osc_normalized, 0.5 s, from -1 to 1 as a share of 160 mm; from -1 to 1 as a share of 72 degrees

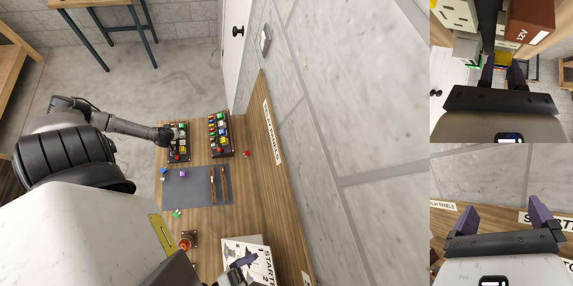R 196 -156 393, 92 -11 38, -19 -97 17, 94. L 215 508 63, 27 50 -82, -88 48 0, 28. Base. Head 56 69. Camera 191 46 905, 20 30 -93, 83 -56 0

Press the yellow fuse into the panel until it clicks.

[0.000, 0.000, 0.000, 0.000, 0.000, 0.000, -1.00, 0.000, 0.001, 0.000, 0.000, 0.000, 0.000, 0.09, 0.000, 0.000, 0.000, 0.000, 0.000]
